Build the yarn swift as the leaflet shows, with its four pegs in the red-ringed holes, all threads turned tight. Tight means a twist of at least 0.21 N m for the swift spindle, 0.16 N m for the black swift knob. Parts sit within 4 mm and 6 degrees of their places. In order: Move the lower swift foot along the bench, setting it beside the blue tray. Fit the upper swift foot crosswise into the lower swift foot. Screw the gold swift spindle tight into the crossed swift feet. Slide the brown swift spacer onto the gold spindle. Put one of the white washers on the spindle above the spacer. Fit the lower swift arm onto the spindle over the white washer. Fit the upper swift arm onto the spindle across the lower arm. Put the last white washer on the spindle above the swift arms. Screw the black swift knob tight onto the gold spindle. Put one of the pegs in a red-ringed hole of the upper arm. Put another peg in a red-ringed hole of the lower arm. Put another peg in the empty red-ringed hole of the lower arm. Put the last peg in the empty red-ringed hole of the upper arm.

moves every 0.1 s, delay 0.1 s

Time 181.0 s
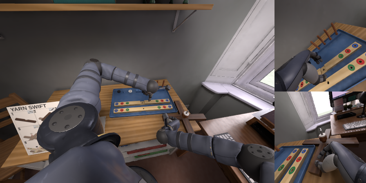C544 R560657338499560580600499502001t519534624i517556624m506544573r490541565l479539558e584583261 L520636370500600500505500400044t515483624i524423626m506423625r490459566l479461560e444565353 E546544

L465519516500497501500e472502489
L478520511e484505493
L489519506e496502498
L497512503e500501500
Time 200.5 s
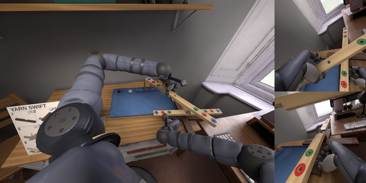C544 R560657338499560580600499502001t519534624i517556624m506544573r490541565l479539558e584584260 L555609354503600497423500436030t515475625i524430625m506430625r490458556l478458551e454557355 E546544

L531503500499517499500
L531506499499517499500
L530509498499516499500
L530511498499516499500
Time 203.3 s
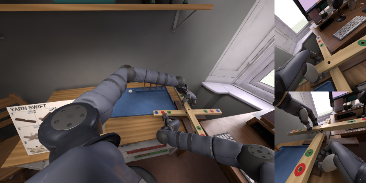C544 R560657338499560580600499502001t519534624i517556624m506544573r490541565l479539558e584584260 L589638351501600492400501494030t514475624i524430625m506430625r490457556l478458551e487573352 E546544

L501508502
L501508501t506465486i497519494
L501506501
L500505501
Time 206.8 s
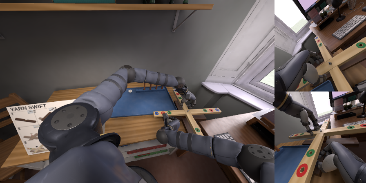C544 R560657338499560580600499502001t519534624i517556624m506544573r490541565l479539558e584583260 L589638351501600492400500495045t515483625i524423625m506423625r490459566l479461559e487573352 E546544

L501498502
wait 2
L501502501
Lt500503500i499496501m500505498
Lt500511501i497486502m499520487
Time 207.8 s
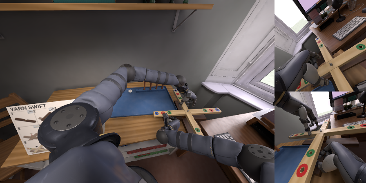C544 R560657338499560580600499502001t519534624i517556624m506544573r490541565l479539558e584583260 L589636351501600491400500495061t515503625i518401626m505452596r490459566l479461559e487571352 E546544

Lm500501494
Lm500501497
hold
L500500502t500496501i500504500
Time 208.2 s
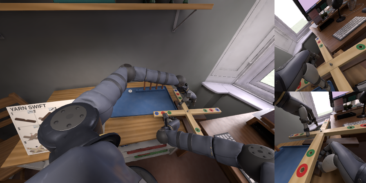C544 R560657338499560580600499502001t519534624i517556624m506544573r490541565l479539558e584583260 L589636351501600491400500495070t515512623i515398625m506456576r490459566l479461559e487571352 E546544

L497492504t500488501i500512500
L491483507500499500500t500485501i500510500
L480477514500497500500t500487497i500506498
L469476521500496500500t500490492i500508488
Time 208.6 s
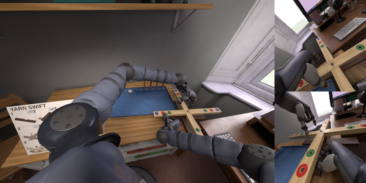C544 R560657338499560580600499502001t519534624i517556624m506544573r490541565l479539558e584583260 L587632352501600492400500494053t515501624i515410626m506457575r490459566l479461559e484570353 E546544

L461477525501495501500t500488484i500511482e460486506
L458479527501495501500t501490485i501509484e458486504
L457483528500495500500t500495491i501502492e459488502
L456488528500494501500t500498498i500500501
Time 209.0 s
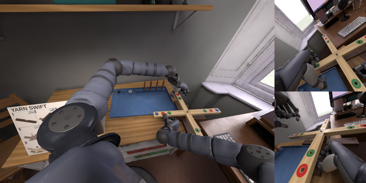C544 R560658338499560580600499502001t519534624i517556624m506544573r490541565l479539558e584584260 L571623361501600494401500487032t516486610i516422609m506457575r490459566l479461559e468565356 E546544

L455491529501494501500t500494498i501505499m500500498r500500498l500500499
L454494529501495501500t500498500i500502499m500500499r500500499l500501500
L454498530500495500500t500496499i501505497m500500498r500500498l500500499
L454501530500494500500t500502500i500498500m500500501r500500501l500500501
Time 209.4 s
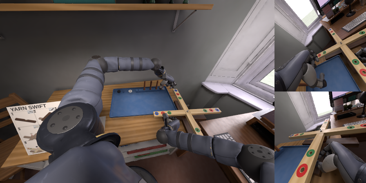C544 R560657338499560580600499502001t519534624i517556624m506544573r490541565l479539558e584584260 L551617373501600495402500479025t516481607i517425607m506457573r490459565l479461559e450562355 E546544

L454503530501494501500
L454505530501494501500t500503500i499497501
L455509529501494501500e472498489
L455511529501494501500e475498489
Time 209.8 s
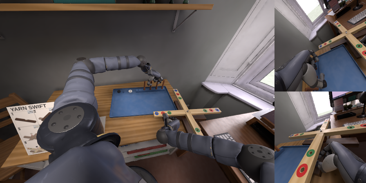C544 R560657338499560580600499502001t519534624i517556624m506544573r490541565l479539558e584584260 L531618385502600496405500470028t516483607i516423607m506457574r490459566l478461560e435563350 E546544

L455514529501494501500e478500489
L456517529501495501500
L457521528500495501500
L458524528500494500500
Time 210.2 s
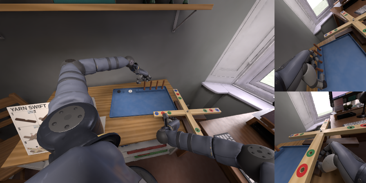C544 R560657338499560580600499502001t519534624i517556624m506544573r490541565l479539558e584584260 L511623397501600498407500462029t516484607i516423607m506457574r490459566l478461560e425562345 E546544

L459526527501495500500
L461528525501495501500
L465530522501495501500
L471531519501496501500
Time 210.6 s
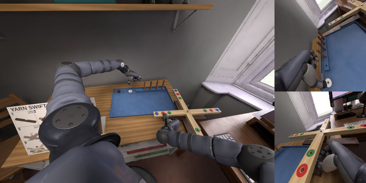C544 R560657338499560580600499502001t519534624i517556624m506544573r490541565l479539558e584584260 L493634408501600499411500455029t516484607i516423607m506457574r490459566l478461560e421564343 E546544

L481527514
L491521508
L498512504500499500500
L500505502
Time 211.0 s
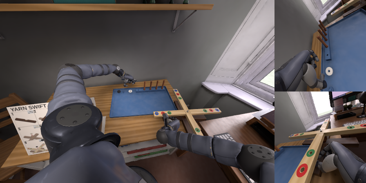C544 R560657338499560580600499502001t519534624i517556624m506544573r490541565l479539558e584584260 L484644414500600500412500452029t516484607i516423607m506457574r490459566l478461560e422567343 E546544

hold
hold
hold
L502509501
L502518502
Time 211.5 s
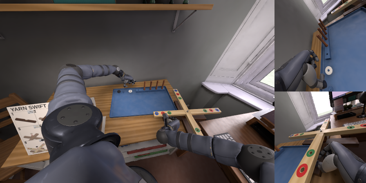C544 R560657338499560580600499502001t519534624i517556624m506544573r490541565l479539558e584584260 L483645414500600500413500451029t516484607i516423607m506457574r490459566l478461560e422567344 E546544

L501526502
L501529502
L501528501e510508504
L501524501
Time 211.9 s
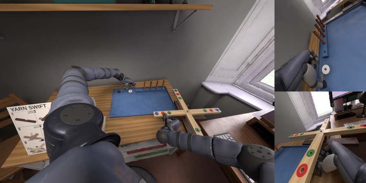C544 R560657338499560580600499502001t519534624i517556624m506544573r490541565l479539558e584584260 L483655414500600500413500451029t516484607i516423607m506457574r490459566l478461560e425571345 E546544

L501517502
L501513501
L501507501
L501504501
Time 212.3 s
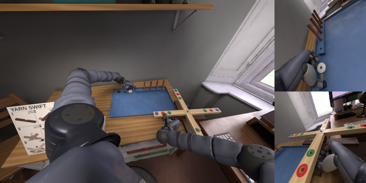C544 R560657338499560580600499502001t519534624i517556624m506544573r490541565l479539558e584584260 L483662414500600500413500451029t516484607i516423607m506457574r490459566l478461560e428574346 E546544

hold
Lt500496499i500504500
Lt501495499i501505500
Lt501495500i501505500
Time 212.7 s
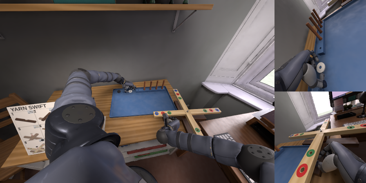C544 R560657338499560580600499502001t519534624i517556624m506544573r490541565l479539558e584584260 L483663414500600500413500451026t516482607i516425608m506457574r490459566l478461560e429574346 E546544

Lt501497500i501505500
Lt500498500i500505500
Li500505500
Lt500499500i500505500
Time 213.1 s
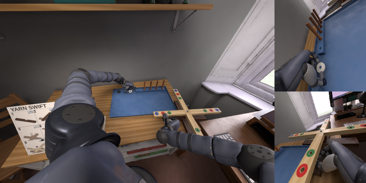C544 R560657338499560580600499502001t519534624i517556624m506544573r490541565l479539558e584584260 L484663414500600500413500451019t517477606i517431608m506457574r490459566l478461560e429574346 E546544

Lt500497500i500505500
Lt500500499i500501500
Lt500497499i500502499m500500499r500500499l501500499
Lt500496499i501504498m500500497r500500497l501500497
Li501505498
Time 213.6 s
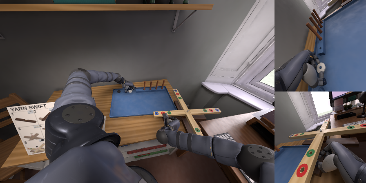C544 R560657338499560580600499502001t519534624i517556624m506544573r490541565l479539558e584584260 L483663414500600500413500451017t517477606i517433608m506457574r490459566l478461560e429574346 E546544

L501501501m500500497r500500497l501500497
L501499501m500500497r500500497l501500498
L501496501m500500497l500500498
L501493501m500500497r500500497l500500498
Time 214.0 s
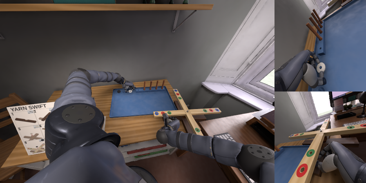C544 R560657338499560580600499502001t519534624i517556624m506544573r490541565l479539558e584584260 L483662414500600500413500451017t517476607i517433608m506457570r490460562l479461556e428574346 E546544

L501492502
L500491502m500500497r500499497l500499498
L501489501
L501487501
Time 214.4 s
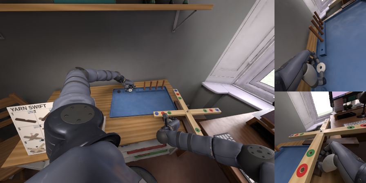C544 R560657338499560580600499502001t519534624i517556624m506544573r490541565l479539558e584584260 L484658414500600500413500451017t517476607i517433608m506456567r490459559l479460554e427572346 E546544

L501486502m500499499r500499499l500499499
L501491502
hold
hold
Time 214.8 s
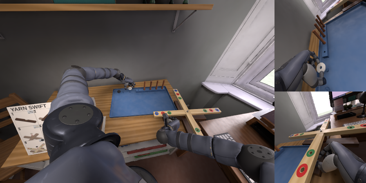C544 R560657338499560580600499502001t519534624i517556624m506544573r490541565l479539558e584584260 L483653414500600500413500451017t517476607i517433608m506456565r490458558l478459552e425569345 E546544

hold
L501502501
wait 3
L504492499
L510483495
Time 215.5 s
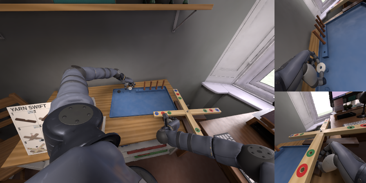C544 R560657338499560580600499502001t519534624i517556624m506544573r490541565l479539558e584584260 L484653414500600500413500451017t517476607i517433608m506456565r490458557l478459552e425569345 E546544

L521479488500499501500
L532480480500498501500
L540483475500498500500
L543487472499497500500
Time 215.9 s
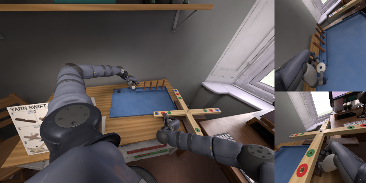C544 R560657338499560580600499502001t519534624i517556624m506544573r490541565l479539558e584584260 L494643407500600500414500450017t517476607i517433608m506456565r490458557l478459552e422566344 E546544

L545491471499497500500e508494506
L546492471500497500500
L546492472500497500500
L545493471499497500500
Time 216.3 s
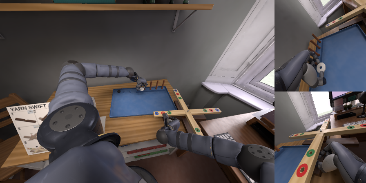C544 R560657338499560580600499502001t519534624i517556624m506544573r490541565l479539558e584584260 L513638394500600501416500446017t517476607i517433608m506456565r490458557l478459552e425564346 E546544

L546494471499497500500
L546494471
L546495471500497500500
L545495471500497500500
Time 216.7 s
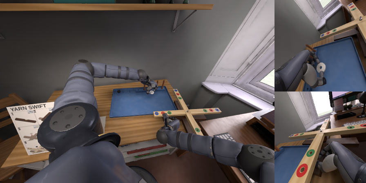C544 R560657338499560580600499502001t519534624i517556624m506544573r490541565l479539558e584584260 L532635381500600500418500443017t517476607i517433608m506456565r490458557l478459552e435565350 E546544

L546495471499497500500e536502510
L546496471499497500500e540501509
L546496472500497500500e543501507
L546496471500497500500e545502505
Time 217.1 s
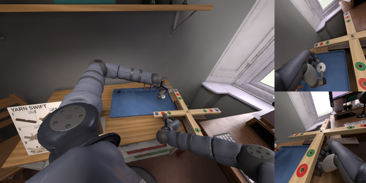C544 R560658338499560580600499502001t519534624i517556624m506544573r490541565l479539558e584584260 L552633367500600500420500440017t517476607i517433608m506456565r490458557l478459552e451567355 E546544

L546497471500497500500e548503502
L545498471500498500500e549503499
L546499471500498500500e549501496
L545501472500497500500
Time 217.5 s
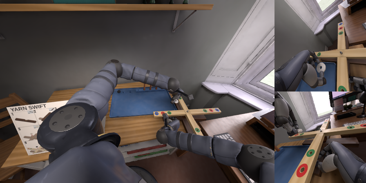C544 R560657338499560580600499502001t519534624i517556624m506544573r490541565l479539558e584584260 L571631354500600500423500437017t517476607i517433608m506456565r490458557l478459552e471567356 E546544

L542506474500497500500
L535512478500498500500
L523516486
L512517494
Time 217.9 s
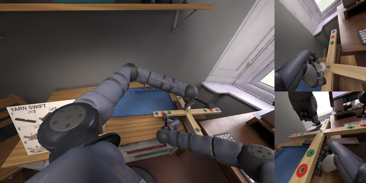C544 R560657338499560580600499502001t519534624i517556624m506544573r490541565l479539558e584584260 L587633343500600500425500434017t517476607i517433608m506456565r490458557l478459552e491570351 E546544

L504512499
hold
hold
L501501502
hold
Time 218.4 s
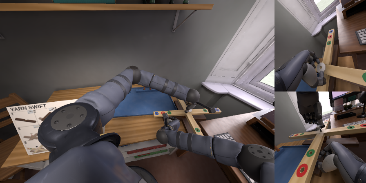C544 R560657338499560580600499502001t519534624i517556624m506544573r490541565l479539558e584584260 L589637342500600500425500434017t517476607i517433608m506456565r490458557l478459552e495573350 E546544

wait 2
L501505502
L501508502
L501511502
L501511502e502502499
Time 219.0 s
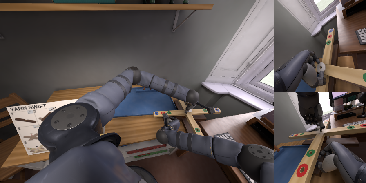C544 R560657338499560580600499502001t519534624i517556624m506544573r490541565l479539558e584584260 L589639342500600500425500434017t517476607i517433608m506456565r490458557l478459552e495573350 E546544

L501511502
L501509502
L500507502
L501506502
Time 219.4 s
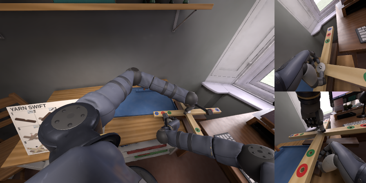C544 R560657338499560580600499502001t519534624i517556624m506544573r490541565l479539558e584584260 L589642342500600500425500434017t517476607i517433608m506456565r490458557l478459552e495575349 E546544

L501504502
Lt499496498
hold
hold
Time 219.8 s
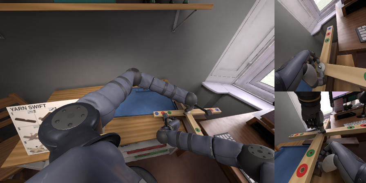C544 R560657338499560580600499502001t519534624i517556624m506544573r490541565l479539558e584584260 L589643342500600500425500434017t517476607i517433608m506456565r490458557l478459552e495575349 E546544

hold
Lt500498499i500502500
Lt501500500i500501500
Lt500502500i500498500
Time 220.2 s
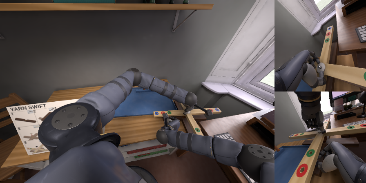C544 R560657338499560580600499502001t519534624i517556624m506544573r490541565l479539558e584584260 L589643342500600500425500434017t517476607i517433608m506456565r490458557l478459552e495575349 E546544

Lt500503500i500497499
Lt499505500i499494500
Lt498506500i499491500m500501505r500500502l500500502
Li499493500m500501507r500503504l501503503
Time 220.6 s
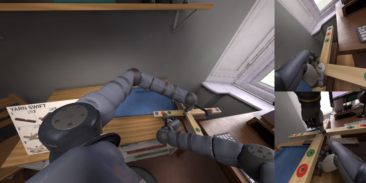C544 R560657338499560580600499502001t519534624i517556624m506544573r490541565l479539558e584584260 L589643342500600500425500434023t517480607i517428608m506456565r490458558l478459552e495575349 E546544

Lt500502499m500501507r500501506l501502505
Lm500500505l500500503
Lr500499503l500500503
Lr500500502
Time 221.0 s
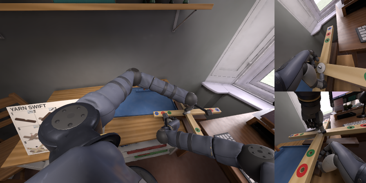C544 R560657338499560580600499502001t519534624i517556624m506544573r490541565l479539558e584584260 L589643342500600500425500434029t516483607i516423608m506457573r490459564l478460557e495575349 E546544

Lr500500502l500500502
hold
Lr500500501l501500501
Ll501500501
L501497501
L501490501
L501482502
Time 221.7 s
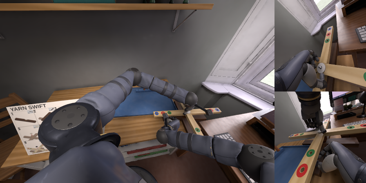C544 R560657338499560580600499502001t519534624i517556624m506544573r490541565l479539558e584584260 L589642342500600500425500434029t516483607i516423608m506457574r490459566l479461560e495575349 E546544

L500475502
L501475502
L501481502e499487502
L501489501
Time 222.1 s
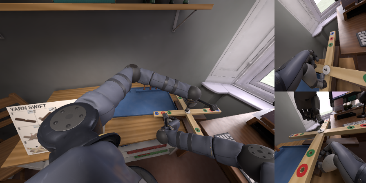C544 R560657338499560580600499502001t519534624i517556624m506544573r490541565l479539558e584584260 L589632342500600500425500434029t516483607i516423608m506457574r490459566l479461560e494571350 E546544

L501496501
hold
L501501502
hold
Lt500501501i500499501m500500501
Lt501505508i500493510m500499512
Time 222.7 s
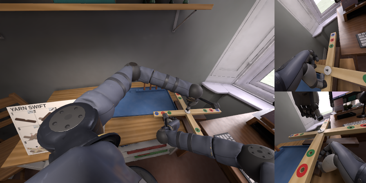C544 R560657338499560580600499502001t519534624i517556624m506544573r490541565l479539558e584584260 L589630342500600500425500434029t516483607i516423608m506457574r490459566l479461560e494568350 E546544

Lt502513515i502483516m499490532
Lt498522515i505476513m499462546
Lt498522508i507482506m501441537
Lt499515502i506491501m501455518
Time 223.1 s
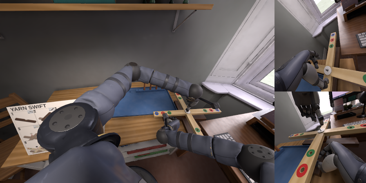C544 R560657338499560580600499502001t519534624i517556624m506544573r490541565l479539558e584584260 L589630342500600500425500434068t516501623i519400624m505435616r490459566l479461560e494568350 E546544

Lt500506500i503497500m501471503
Lt499503500
hold
Lm500498500
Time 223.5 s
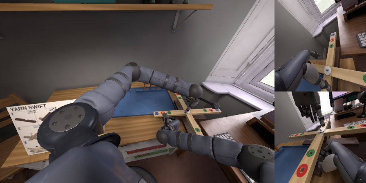C544 R560657338499560580600499502001t519534624i517556624m506544573r490541565l479539558e584584260 L589630342500600500425500434096t515511623i523394624m506395625r490459566l479461560e494568350 E546544

L498498503500498500500t500488501i500508501m500509500
L493491506500496500500t500484501i500512501m500512500
L483487511500493500500t500486501i500513501m500511500
L471489517499488500500t500488500i500511500m500512500
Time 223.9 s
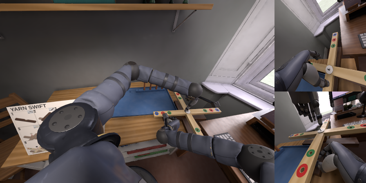C544 R560657338499560580600499502001t519534624i517556624m506544573r490541565l479539558e584584260 L587627344500600501428501431080t515499624i523404625m506404625r490459566l479461560e493568351 E546544

L462495522499484500500t500487500i500511500m500512500e473493508
L458499524500482501500t500487500i500510500m500512500
L458502525500481501500t500496500i500511500m500512500
L458503525500481500500t500498500i500504500m500505500
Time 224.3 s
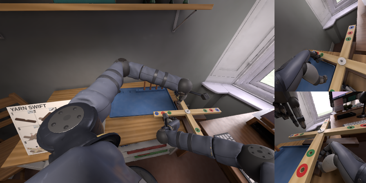C544 R560657338499560580600499502001t519534624i517556624m506544573r490541565l479539558e584584260 L570624352500600501446500416052t515485625i523418626m506418626r490459566l479461560e481565354 E546544

L458504524500481500500t500498500i500505500m500504500
L457505524499482501500e469500502
L457505525499482501500m500503499e469497501
L458505525500482501500t500491499i500506499m500506499r500500498l500500498e469497500
